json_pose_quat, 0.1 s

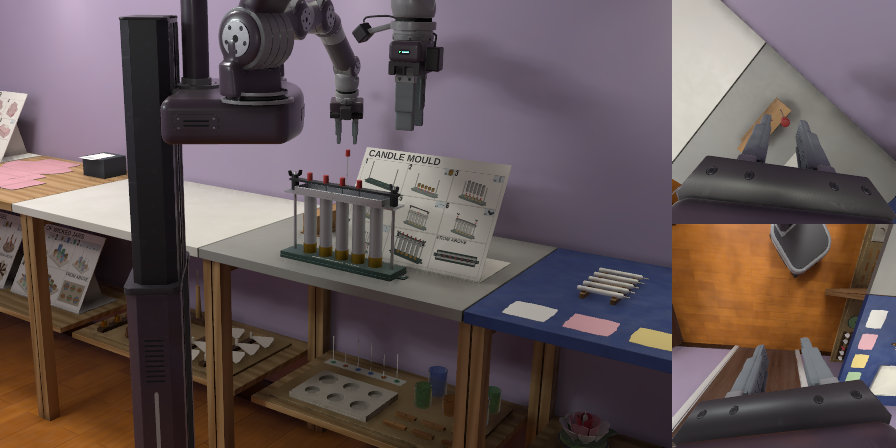R 300 -387 470, 0 0 -100, 42 91 0, 47. L 321 738 256, 4 25 -97, 99 -17 0, 36. Base. Camera 66 -1661 649, 9 96 -26, 100 -9 1
{"right": {"position": [0.300, -0.387, 0.470], "rotation": [0.003, -0.215, -0.977, -0.001], "gripper": 0.047}, "left": {"position": [0.321, 0.738, 0.256], "rotation": [0.081, -0.758, -0.640, -0.097], "gripper": 0.036}, "base": [0.000, 0.000, 0.000]}

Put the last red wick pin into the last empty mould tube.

{"right": {"rotation": [0.002, -0.215, -0.977, -0.001]}, "left": {"position": [0.321, 0.739, 0.242], "rotation": [0.080, -0.758, -0.640, -0.096]}}
